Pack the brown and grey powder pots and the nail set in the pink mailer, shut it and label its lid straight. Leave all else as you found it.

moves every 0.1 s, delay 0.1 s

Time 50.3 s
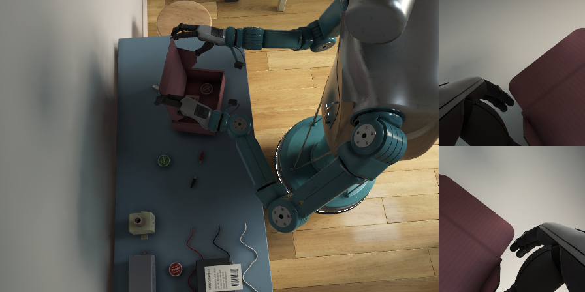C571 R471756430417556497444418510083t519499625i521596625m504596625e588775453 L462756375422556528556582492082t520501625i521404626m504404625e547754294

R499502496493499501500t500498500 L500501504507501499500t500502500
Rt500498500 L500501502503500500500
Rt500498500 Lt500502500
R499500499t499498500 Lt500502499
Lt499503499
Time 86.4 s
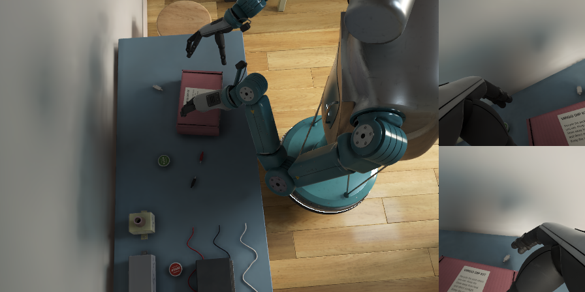C571 R489760421482581444403494523096t515488623i521604625m504606625e566736500 L486760376481596520596514525096t515512623i521396625m504394625e547762322

hold
hold
hold
hold
hold
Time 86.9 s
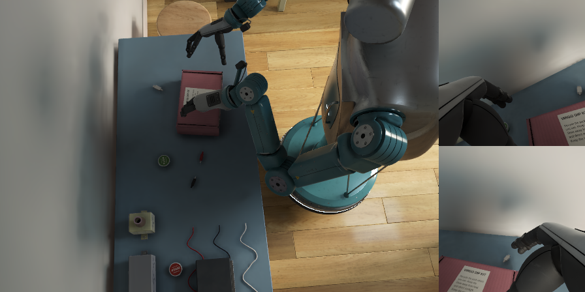C571 R489760421482581444403495523096t515488623i521604625m504606625e566736500 L486760376481596520596513525096t515512623i521396625m504394625e547762322

hold
hold
hold
hold
hold
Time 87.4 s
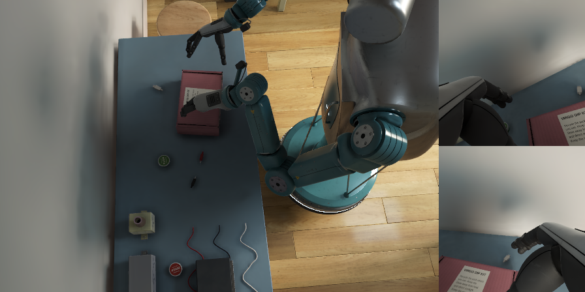C571 R489760421482581444403495523096t515488623i521604625m504606625e566736500 L486760376481596520596513525096t515512623i521396625m504394625e547762322

done
